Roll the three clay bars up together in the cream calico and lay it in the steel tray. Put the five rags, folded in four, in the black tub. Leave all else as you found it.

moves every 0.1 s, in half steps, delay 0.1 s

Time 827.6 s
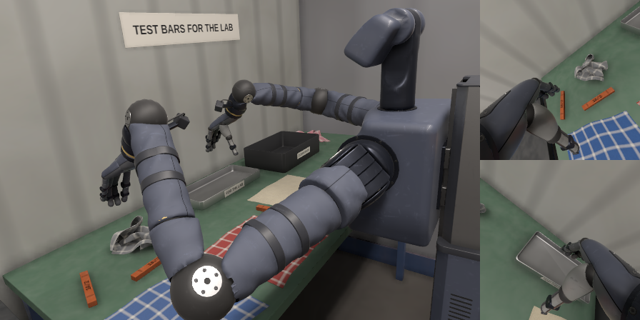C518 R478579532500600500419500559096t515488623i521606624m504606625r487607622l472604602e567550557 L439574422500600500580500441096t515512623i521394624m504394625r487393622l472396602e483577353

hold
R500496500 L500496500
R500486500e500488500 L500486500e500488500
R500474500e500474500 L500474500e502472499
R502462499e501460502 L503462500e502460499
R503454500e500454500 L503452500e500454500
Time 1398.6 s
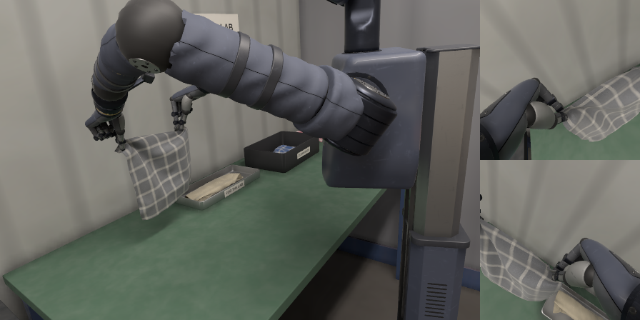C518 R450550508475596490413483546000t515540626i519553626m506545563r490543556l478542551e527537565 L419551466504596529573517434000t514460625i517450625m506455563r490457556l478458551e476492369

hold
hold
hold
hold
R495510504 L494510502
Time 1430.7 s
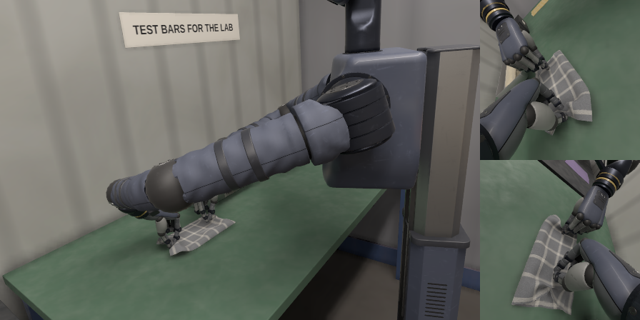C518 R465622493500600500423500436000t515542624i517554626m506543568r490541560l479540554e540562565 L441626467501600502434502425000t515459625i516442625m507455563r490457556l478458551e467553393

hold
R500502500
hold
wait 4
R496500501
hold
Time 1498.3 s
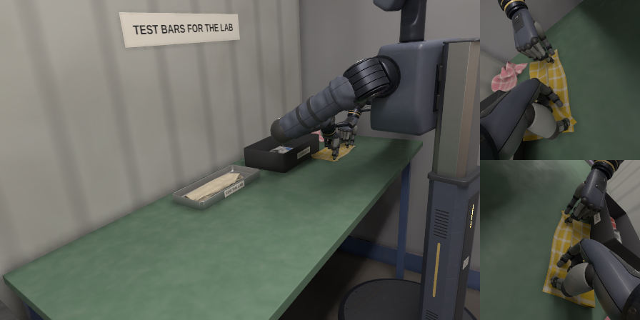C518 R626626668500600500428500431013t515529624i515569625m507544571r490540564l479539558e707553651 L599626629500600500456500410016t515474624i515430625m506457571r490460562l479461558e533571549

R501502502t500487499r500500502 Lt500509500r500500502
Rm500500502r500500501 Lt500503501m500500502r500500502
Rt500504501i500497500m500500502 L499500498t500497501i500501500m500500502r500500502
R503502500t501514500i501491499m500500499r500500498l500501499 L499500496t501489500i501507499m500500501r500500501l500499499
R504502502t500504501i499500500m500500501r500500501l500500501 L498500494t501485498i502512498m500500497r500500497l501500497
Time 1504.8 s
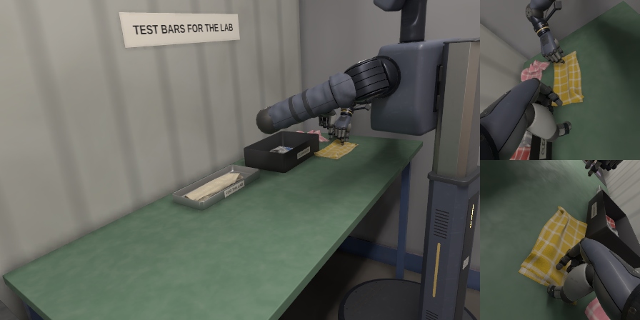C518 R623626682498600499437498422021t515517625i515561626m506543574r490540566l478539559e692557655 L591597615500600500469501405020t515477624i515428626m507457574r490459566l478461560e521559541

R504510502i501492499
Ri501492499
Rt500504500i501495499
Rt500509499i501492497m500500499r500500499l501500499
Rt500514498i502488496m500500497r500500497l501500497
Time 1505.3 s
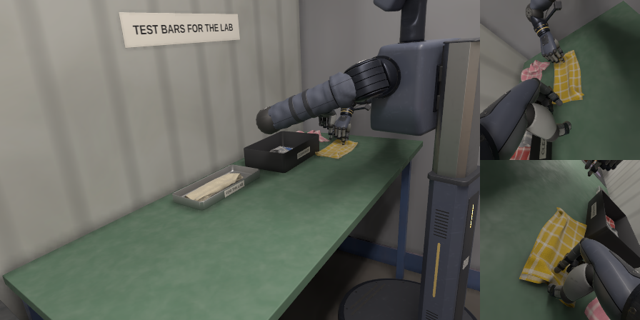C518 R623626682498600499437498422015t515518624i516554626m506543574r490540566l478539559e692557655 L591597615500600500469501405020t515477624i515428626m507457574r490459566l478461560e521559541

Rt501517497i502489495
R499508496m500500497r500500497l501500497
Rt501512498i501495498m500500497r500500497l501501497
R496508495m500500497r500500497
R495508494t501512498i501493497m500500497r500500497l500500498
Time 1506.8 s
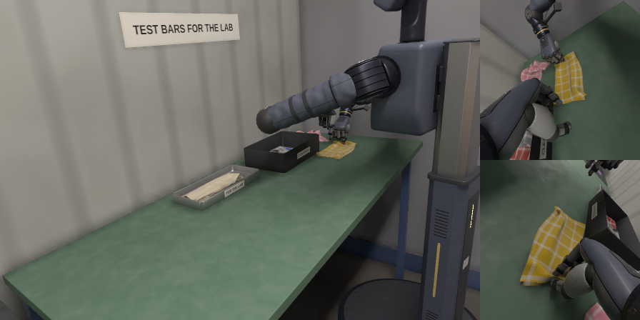C518 R621626679499600499437499422001t515528624i518543623m506545563r490542556l478541551e692557655 L591597615500600500469500405020t515477624i515428626m507457574r490459566l478461560e521559541

R498508494
R498508494
hold
hold
hold
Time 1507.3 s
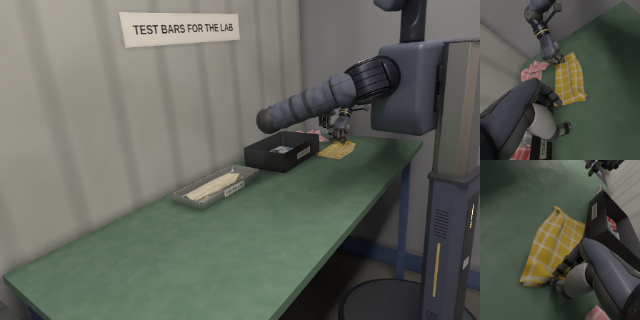C518 R620626678499600499437499422001t515528624i518544623m506545563r490543556l478542550e692558655 L591597615500600500469500405020t515477624i515428626m507457574r490459566l478461560e521559541

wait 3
R499500496
R498490494t501512497
R496478495i501493497
R496470495e508480504
R497464492 L502500499
R494460489
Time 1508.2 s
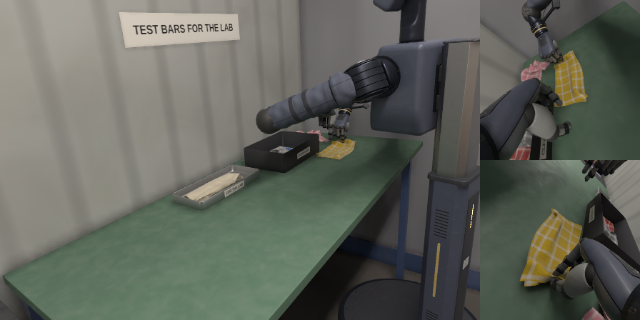C518 R619623677499600499437498422001t515529624i518544623m506545563r490543556l478542550e694556655 L591597615500600500469500405020t515477624i515428626m507457574r490459566l478461560e521559541

R490456487
R489452486
R489452486
R491456484
R492462489
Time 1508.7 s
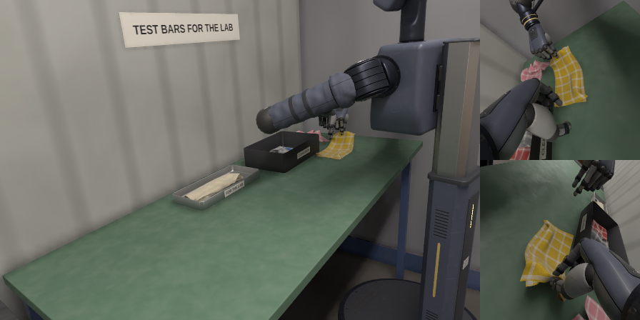C518 R617611674499600499437498422001t515529624i518544623m506545563r490543556l478542550e696551656 L591597615500600500469500405020t515477624i515428626m507457574r490459566l478461560e521559541

R494472492t501511498
R496484495
hold
R499500498
Rt501511497
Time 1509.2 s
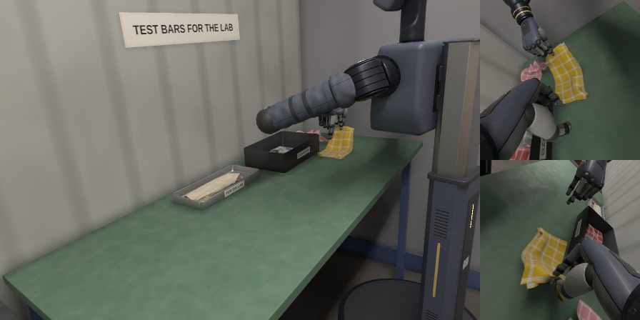C518 R616604672499600499437498422000t514529625i518544623m506545563r490543556l478542550e697549656 L591597615500600500469500405020t515477624i515428626m507457574r490459566l478461560e521559541

L499500498
hold
R499498498 L499498498
R496482495 L492494493500498500500
R493464490501500502500 L485490486500496500500
R489452486502500503500 L478486481500496500500
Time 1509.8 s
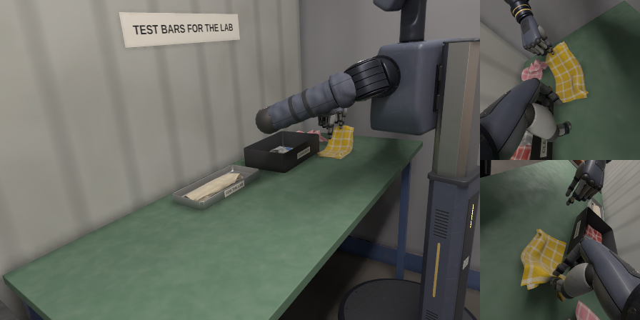C518 R615602671499600499437498422000t514529624i518545623m506545563r490543556l478542550e697549656 L590596614500600500470500405020t515477624i515428626m507457574r490459566l478461560e521559540

R490444483e505478504 L473484478500494500500
R490436483501500502500e505474504 L472482473500494500500
R488434481502500503500e505474504 L470482473498494501500
R486432478502500503500 L468482471498494501500
R486432478502500503500 L467482472500494500500
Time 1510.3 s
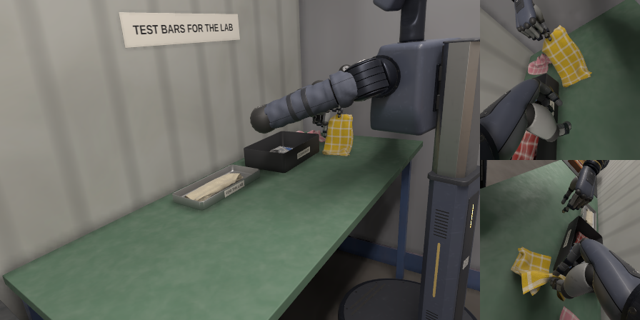C518 R612586667496600501437498422000t514529624i518545623m506545563r490543556l478542550e698543657 L582592608500600500475500403020t515477624i515428626m507457574r490459566l478461560e516556533

R484434479502500503500 L464484472500494500500
R486436481502500503500 L464484472500494500500e483478458
R487438480504500505500 L464484475500494500500
R488440481504500505500 L464486475499494498500
R487440482502498506500 L458488474500494500500
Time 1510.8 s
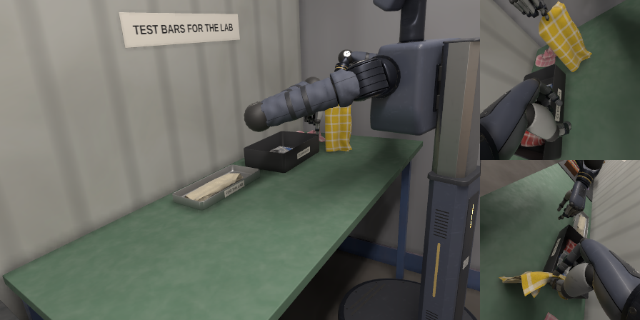C518 R608568661492600504437499422000t514529624i518545623m506545563r490543556l478542550e697538658 L573587601500600500481500402020t515477624i515428626m507457574r490459566l478461560e512551521

R484438482503498508500 L455488474500494500500
R481438482503500508500 L452488476500494500500
R482440483503500508500e488476504 L452488476500496500500
R482444483505498506500 L452488476498496501500
R480450483505498506500 L452488476498494501500
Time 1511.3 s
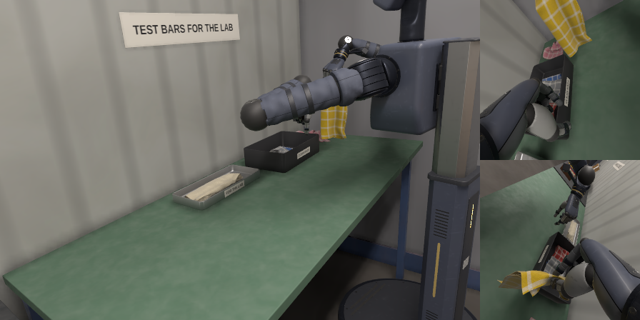C518 R603552657486599507438497422000t514529624i518545623m506545563r490543556l478542550e694533659 L560584594500600501486501401020t515477624i515428626m507457574r490459566l478461560e509547506

R477460482505500506500 L453490478500494500500
R474466482502500506500 L453492478499494498500
R467472480501498504500 L458494477
R461476482502498503500 L460494477500496500500
R451480484502498503500 L460494477500496500500
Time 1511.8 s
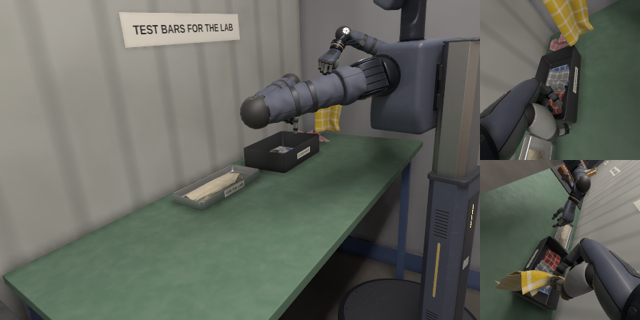C518 R596542652481598510439496421000t514529624i518545623m506545563r490543556l478542550e688529660 L548581588500600500490500400020t515477624i515428626m507457574r490459566l478461560e509543493

R440482487502498503500 L460494477500496500500
R433484490502498503500e438482501 L460494477500496500500
R428486491502498503500e439480498 L462494476500496500500
R426486491502498503500 L466494478500496500500e509484468
R426486491502498503500 L468494481500496500500
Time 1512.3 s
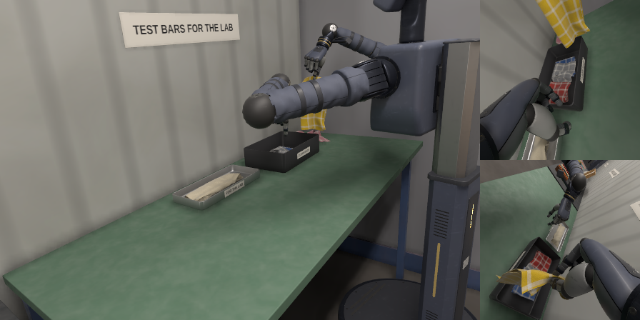C518 R578537649478597512441496420000t514529624i518545623m506545563r490543556l478542550e673525661 L537580582500600500494500400020t515477624i515428626m507457574r490459566l478461560e511540482

R430492493 L472498483500496500500
R434496492 L474500485
R435498494501500502500 L478500487500498500500
R435502494 L480500490
R435504494 L483500490500498500500
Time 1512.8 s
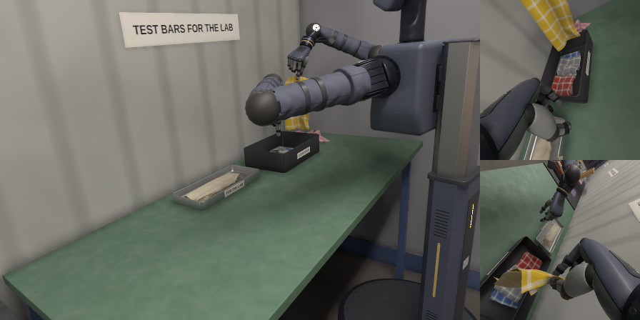C518 R559536647478597512441497419000t514529624i518545623m506545563r490543556l478542550e654522658 L530579577500600500497500400020t515477624i515428626m507457574r490459566l478461560e513537475

R436506495 L484500492
R439508496 L485500494
R444510495 L488498494
R452512493 L490498493500498500500
R461516492 L491500494
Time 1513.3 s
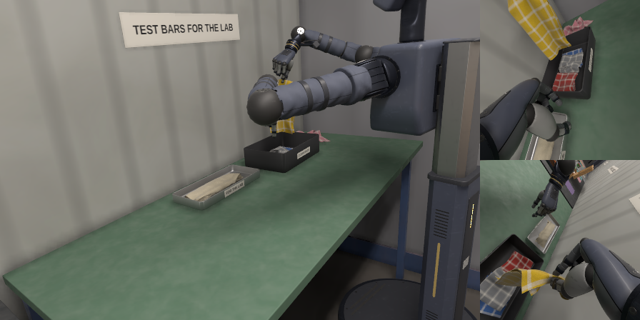C518 R543538646478597512441497419000t514529624i518545623m506545563r490543556l478542550e638521652 L526579575501600500498500400020t515477624i515428626m507457574r490459566l478461560e515536472

R471526492500500500500 L492500496
R478538491499500498500e484510492 L495500496
R483546490498500497500 L496500498
R487544492498500497500 L496500498
R494526495
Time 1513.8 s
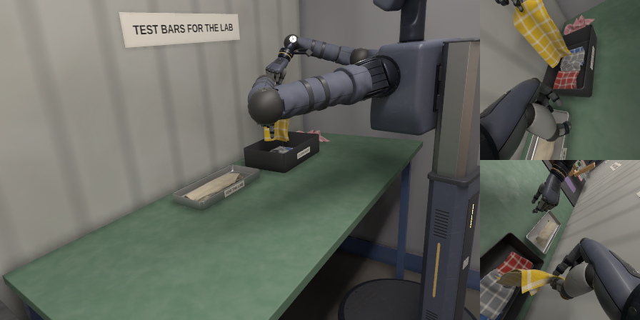C518 R536547643479597511441497419000t514529624i518545623m506545563r490543556l478542550e632523648 L524579574500600500498500400020t515477624i515428626m507457574r490459566l478461560e515535471

hold
hold
hold
R501500502
hold
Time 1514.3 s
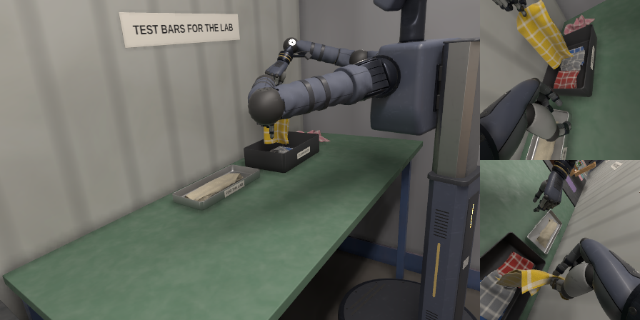C518 R535549643480597511441497419000t514529624i518545623m506545563r490543556l478542550e631525648 L524579574500600500498500400020t515477624i515428626m507457574r490459566l478461560e515535471

R501500502
R501500502
R501500502
hold
hold
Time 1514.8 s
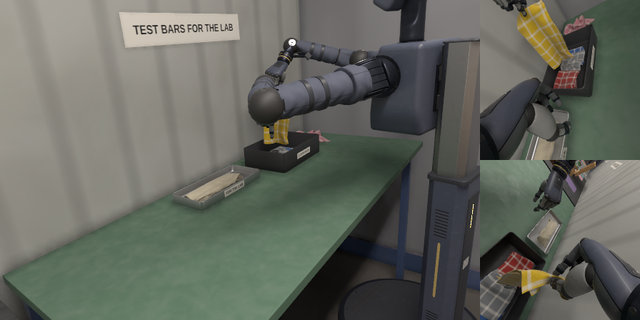C518 R536550644480597511441497419000t514529624i518545623m506545563r490543556l478542550e631525648 L524579574500600500498500400020t515477624i515428626m507457574r490459566l478461560e515535471

hold
hold
hold
hold
hold
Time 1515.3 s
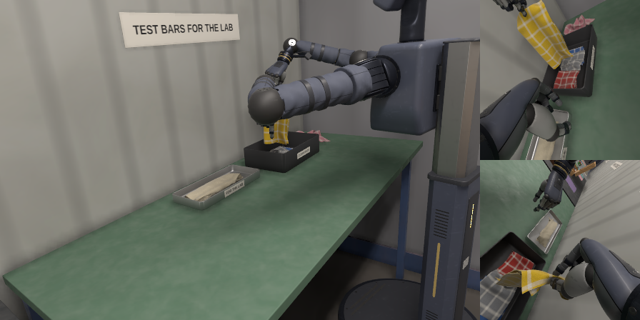C518 R536550643480597511441497419000t514529624i518545623m506545563r490543556l478542550e631525648 L524579574500600500498500400020t515477624i515428626m507457574r490459566l478461560e515535471

hold
hold
R500508500499502498500
R502518499
R500524497499504498500
R499526498
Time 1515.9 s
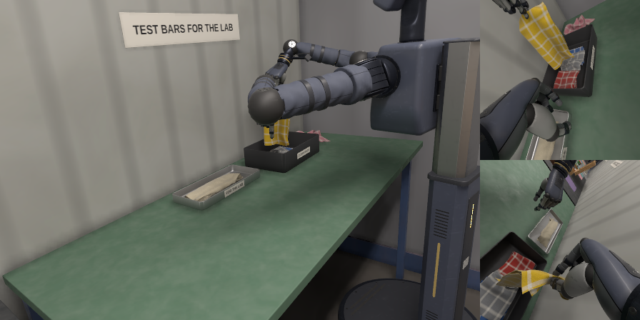C518 R536552643481598510440497420000t514529624i518545623m506545563r490543556l478542550e631526648 L524579574500600500498500400020t515477624i515428626m507457574r490459566l478461560e515535471

R500530497499502498500
R499532496499502498500
R495530494
R492530489
R491530484
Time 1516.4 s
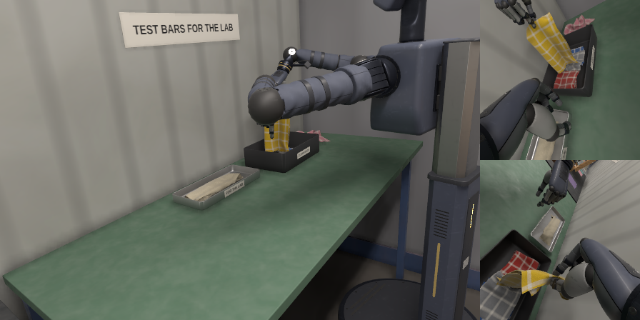C518 R535560642482598510439497421000t514529624i518545623m506545563r490543556l478542550e632530648 L524579574500600500498500400020t515477624i515428626m507457574r490459566l478461560e515535471

R488530481
R487530480e494510495
R486530481e492510493
R486530481e487510492
R484530479
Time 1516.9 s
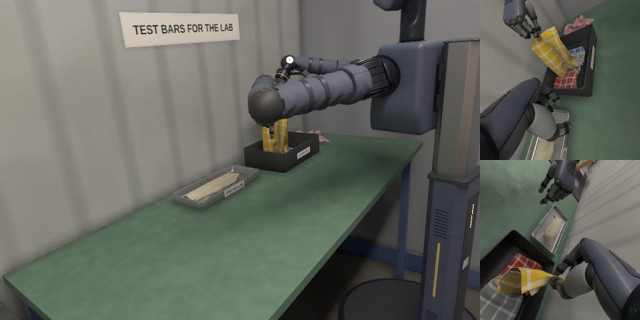C518 R531569637482598510439497421000t514529624i518545623m506545563r490543556l478542550e630534647 L524579574500600500498500400020t515477624i515428626m507457574r490459566l478461560e515535471

R486530478499498498500
R484530479
R484530479
R484530479500498500500
R486532478
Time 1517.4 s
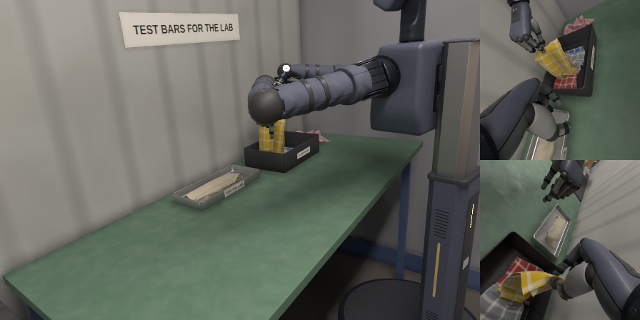C518 R527577631483598509440497420000t514529624i518545623m506545563r490543556l478542550e626538644 L524579574500600500498500400020t515477624i515428626m507457574r490459566l478461560e515535471

R486532478497498500500
R484534479
R485536476496498501500
R484534479
R486530481497500502500
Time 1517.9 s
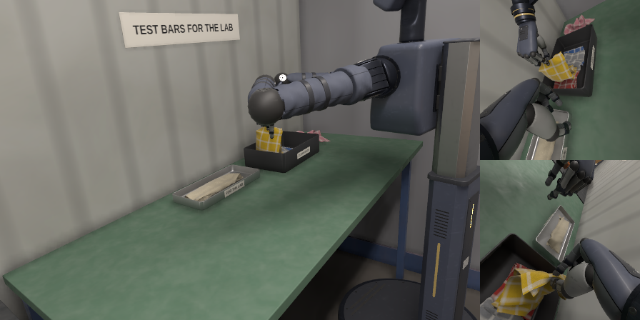C518 R523586625483598506441495419000t514529624i518545623m506545563r490543556l478542550e621543639 L524579574500600500498500400020t515477624i515428626m507457574r490459566l478461560e515535471

R489526486
R493520488498498501500
hold
R499502498
hold
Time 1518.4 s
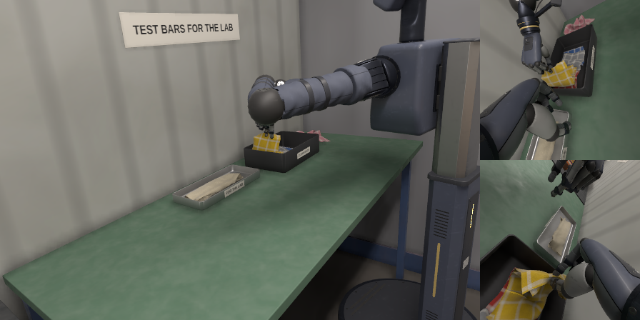C518 R520592622482598505442493419000t514529624i518545623m506545563r490543556l478542550e619547636 L524579574500600500498500400020t515477624i515428626m507457574r490459566l478461560e515535471

hold
hold
hold
hold
R502498499
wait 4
R499488498
R498476497
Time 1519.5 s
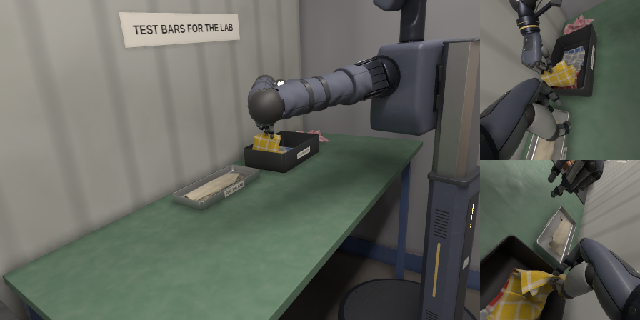C518 R520591622482598505442493419000t514529624i518545623m506545563r490543556l478542550e619547636 L524579574500600500498500400020t515477624i515428626m507457574r490459566l478461560e515535471

R498466494502500499500
R498462491e500474503
R498456491503500500500e499470506
R498454494e498472504
R498456494
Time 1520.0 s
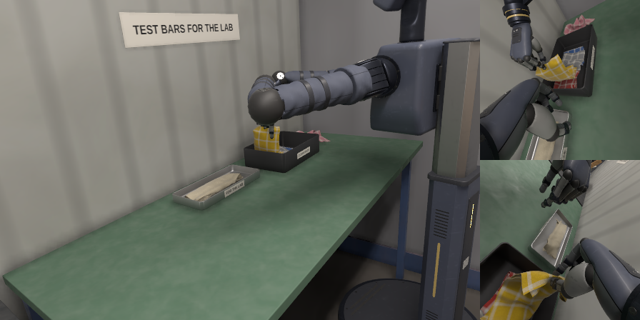C518 R520581620482598506442494419000t514529624i518545623m506545563r490543556l478542550e618541637 L524579574500600500498500400020t515477624i515428626m507457574r490459566l478461560e515535471

R499458496
R499456498503500500500
R500456500
R500456500502500503500
R503458500502500503500
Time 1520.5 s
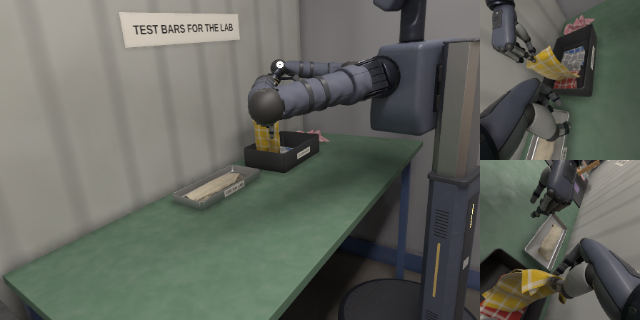C518 R519569620481598508442495419000t514529624i518545623m506545563r490543556l478542550e617535637 L524579574500600500498500400020t515477624i515428626m507457574r490459566l478461560e515535471

R504458502503500500500
R502458503503500500500
R502460503
R504464505e504472502
R507468510e505478504
